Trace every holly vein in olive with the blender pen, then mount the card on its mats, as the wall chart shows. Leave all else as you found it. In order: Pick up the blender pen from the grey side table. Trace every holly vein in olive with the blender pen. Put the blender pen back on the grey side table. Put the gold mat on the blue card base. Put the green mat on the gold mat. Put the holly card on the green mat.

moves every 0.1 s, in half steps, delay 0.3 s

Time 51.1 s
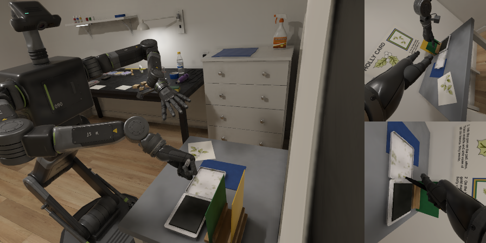C527 R494616370518577439594505534000t564596580i523546556m505544553r487542547l471546557e387565374 L488605468543587475482535592049t569413587i534354593m506343598r477352594l451376582e451547575

L520526526513500513500e508478467
L515524521511502512500e508504485
Rl500500499 L512526519511504512500e510534502
L518534522508508516500e512572519
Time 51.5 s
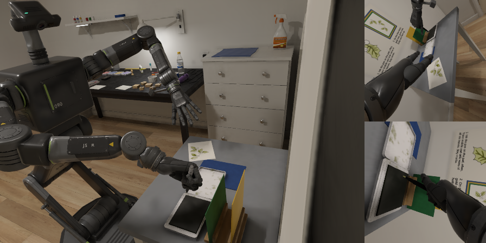C527 R498617361532566432590502544000t564596580i523546556m505544553r487542547l471545556e386567373 L495616477528596491482514597049t569413587i534354593m506343598r477352594l451376582e453531566

L530550537506512526500e511610526
Rl500500499 L537568551500516531500
L540584558488520529500
L531568547482516518500
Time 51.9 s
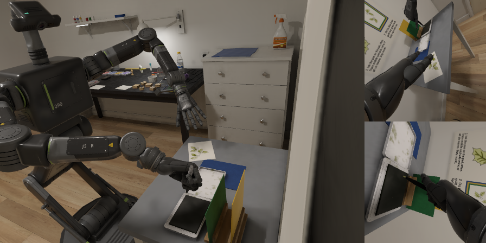C527 R498617361532566432590501544000t564596580i523546556m505544552r487542547l471545556e385567373 L499622481519598497483506598049t569413587i534354593m506343598r477352594l451376582e455537566

Rl500500499 L515538526488508508500
hold
hold
Rl500500499
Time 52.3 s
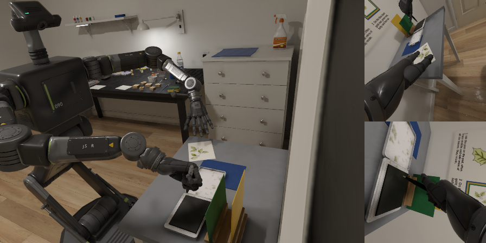C527 R498617361532566432590502544000t564596580i523546556m505544552r487542547l471545555e385568373 L506637491499600491493509599049t569413587i534354593m506343598r477352594l451376582e456560568

L498498501
L498498501
Rl500500499
hold
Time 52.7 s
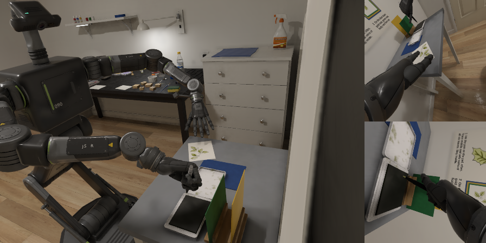C527 R498617361532566432590501544000t564596580i523546556m505544552r487542547l471544555e385567373 L506638492498599490494510599049t569413587i534354593m506343598r477352594l451376582e456561568

hold
Rl500500499
hold
R496498497 L497496499
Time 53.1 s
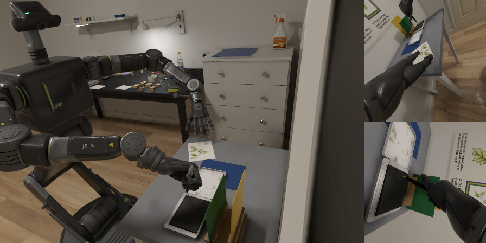C527 R498617361532566432590502544000t564596580i523546556m505544552r487542547l471544554e385567373 L506638492499599490494510599049t569413587i534354593m506343598r477352594l451376582e456561568

Rl500500499
hold
hold
R496518500l500501499
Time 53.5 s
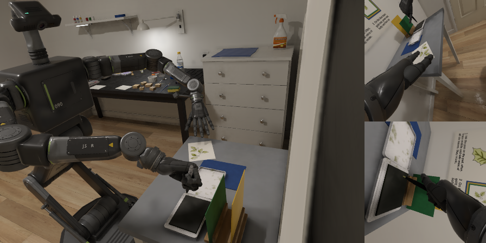C527 R498617361532566432590502544000t564596580i523546556m505544552r487542547l471544554e385567373 L506638492499599490494510599049t569413587i534354593m506343598r477352594l451376582e456561568

R496536502e505516509
R496532502e506514508
Re504504504
hold
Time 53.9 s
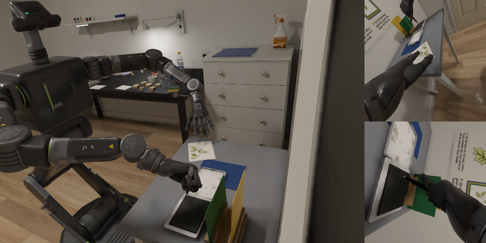C527 R498619361532566432590502544000t564596580i523546556m505544552r487542547l471544553e385568373 L506638492499599490494510599049t569413587i534354593m506343598r477352594l451376582e456561568

hold
R497498499
R497500499
R497506499
R497508499
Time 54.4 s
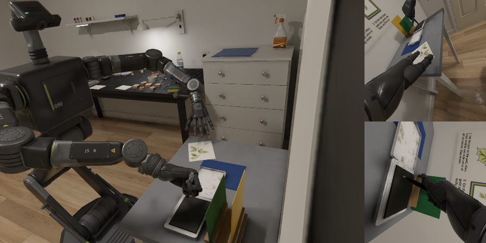C527 R498622361532566432590502544000t564596580i523546556m505544552r487542547l471544553e386570373 L506638492499599490494510599049t569413587i534354593m506343598r477352594l451376582e456561568

R497508499
R497506499
R497508499
R497508499
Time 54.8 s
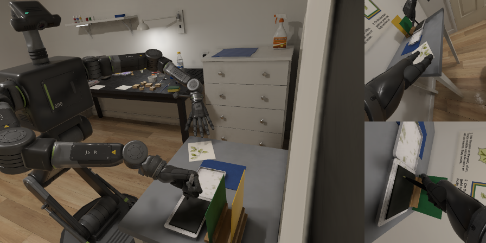C527 R498624361532566432590502544000t564596580i523546556m505544552r487542547l471544553e386570374 L506638492499599490494510599049t569413587i534354593m506343598r477352594l451376582e456561568

R497498499
hold
hold
hold
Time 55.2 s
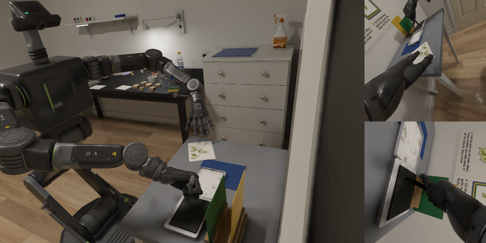C527 R498625361532566432590501544000t564596580i523546556m505544552r487542547l471544553e386571374 L506638492499599490494510599049t569413587i534354593m506343598r477352594l451376582e456561568

hold
hold
R498498501497500499500
R498500501495500498500
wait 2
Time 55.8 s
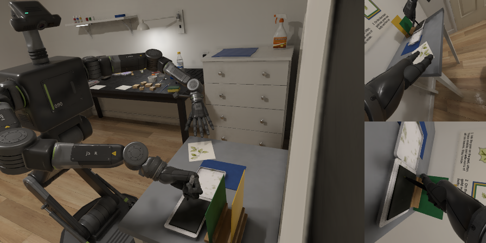C527 R498625361532566432590501544000t564596580i523546556m505544552r487542547l471544553e386571374 L506638492499599490494510599049t569413587i534354593m506343598r477352594l451376582e456561568

R497502499500500500500
hold
hold
hold
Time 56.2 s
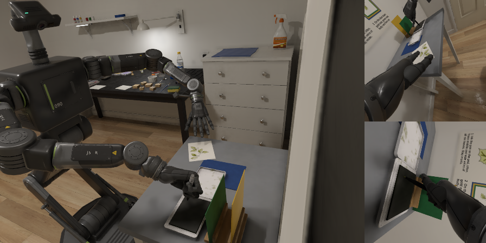C527 R498624361532565431590502544000t564596580i523546556m505544552r487542547l471544553e386571374 L506638492499599490494510599049t569413587i534354593m506343598r477352594l451376582e456561568

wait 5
L496520497
L497540495
L498540496
L498522496
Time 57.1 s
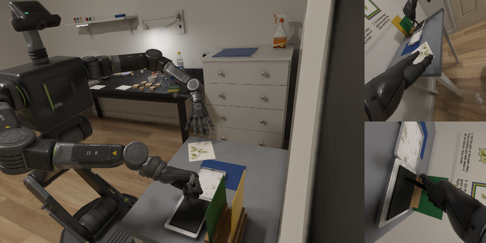C527 R498625361532565431590502544000t564596580i523546556m505544552r487542547l471544553e386571374 L506638492499599490494510599049t569413587i534354593m506343598r477352594l451376582e456561568

L497508499
hold
hold
L497498499i500503503m500503504r500502503l501502502
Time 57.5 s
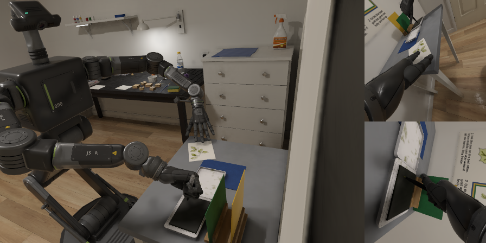C527 R498625361532565431590502544000t564596580i523546556m505544552r487542547l471544553e386571374 L506645491498599490494510599049t569413587i534354593m506343598r477352594l451376582e456566566

Li499504505m500505507r500504505l501504504
Li499504505m500505506l501503504
Li499506506m500504504r500503503l501506506
Li500505505m500503503r501503503l501505506
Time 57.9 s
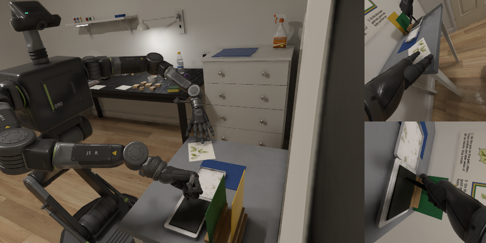C527 R498625361532565431590502544000t564596580i523546556m505544552r487542547l471544553e386571374 L506645491499599490494510599048t569413587i534356595m506345600r477354595l451378584e456566566

Li499505505m500505505r501504504l501505505
Li499507506m500506506r501505505l501505504
Li499506505r501506505
Li499506505m500505505r501506505l501505504
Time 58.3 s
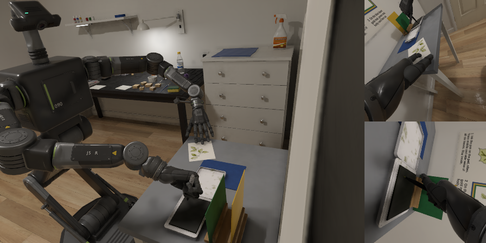C527 R498625361532565431590502544000t564596580i523546556m505544552r487542547l471544553e386571374 L506645491499599490494510599042t569413587i533362602m506350606r478358601l452384591e456566566

Li499509507m500505505r501506505l502508506
Li499509506m500505504r501508507l503508506
Li499508506r501509506l503509505
Li500499499m500505504r501508505l502508504
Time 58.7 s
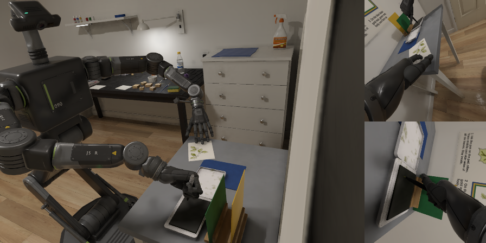C527 R498624361532565431590502544000t564596580i523546556m505544552r487542547l471544553e386571374 L506645491499599489494511599037t569413587i532368608m506352609r479365607l454390596e456566566

Lm500506505r501509506l502508503
Lm500507505r500501501l502509503
Lm500506505l502509503
Lm500500501l502510502
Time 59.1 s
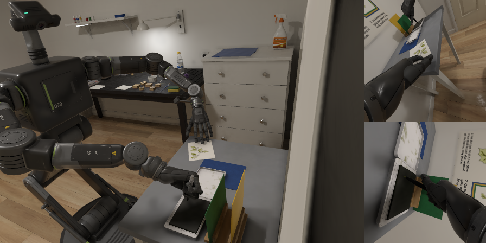C527 R498625361532565431590502544000t564596580i523546556m505544552r487542547l471544553e386571374 L506644491499599488494512599034t569413587i532371610m506356612r479370611l457402603e456566566

R498500501 Lm500501501r500501500l502509502
L496506502m500499499r500501500l503509501
Lm500498497r500501501l503509501
Ll503509500
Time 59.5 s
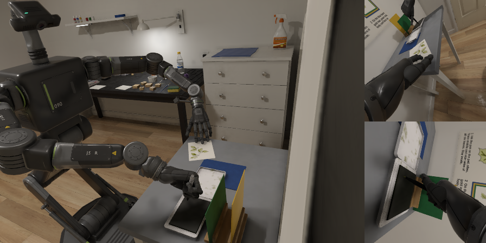C527 R498625361532565431590502544000t564596580i523546556m505544552r487542547l471544553e386571374 L506644491499599488494512599036t569413587i532370609m506355611r479369610l460414606e456566566

Ll502509499
Lr500501501l502509499
Li500501501l502509498
Lr499501500l502509498
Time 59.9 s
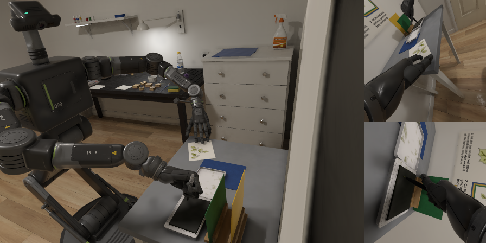C527 R498624361532565431590502544000t564596580i523546556m505544552r487542547l471544553e386571374 L506645491499599488494512599037t569413587i532369608m506353608r479367609l464426607e456566566

Lr499500500l502509498
Li500501501l503509497
Ll503508497
Lt500499499m500503503r500502502l501500500
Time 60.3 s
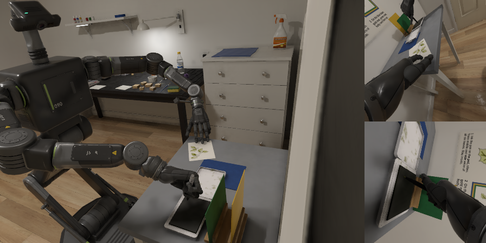C527 R498624361532565431590502544000t564596580i523546556m505544552r487542547l471544553e386571374 L506645491499599489494511599037t569413587i532369608m506353608r479366608l467438605e456566566

Lt498498499i500503502m500504504r500504503l500501500
Lt497498499i500505503m500506505r500505504l500502499
Lt497498499i500504503m500506505r500505504
Lt496498499i499505504m500506505
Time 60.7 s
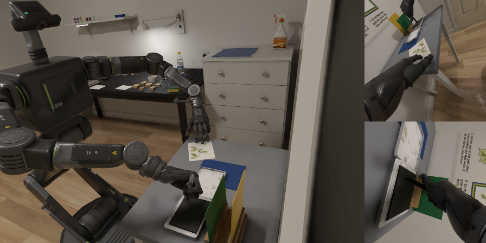C527 R498624361532565431590502544000t564596580i523546556m505544552r487542547l471544553e386571374 L506645491499599489494511599036t569412587i532368608m506353609r479366608l470445603e456566566

Lt496497499i499505504m500506505l500501499
Lt496497499m500506505l500501499
Lt497498499m500506505r500503502l500502499
hold
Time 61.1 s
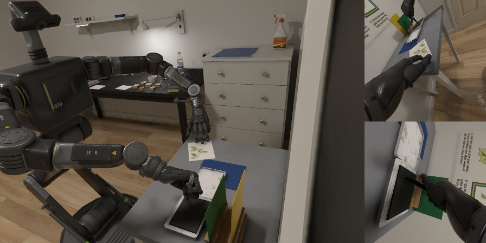C527 R498624361532565431590502544000t564596580i523546556m505544552r487542547l471544553e386571374 L506644491499599488494512599031t564409585i532371610m506356611r479368610l470447601e456566566

Lr500503502
Lt499500499r500503502
Lr500504502
hold
Lr501504503
Lr501505504
Lr501506504
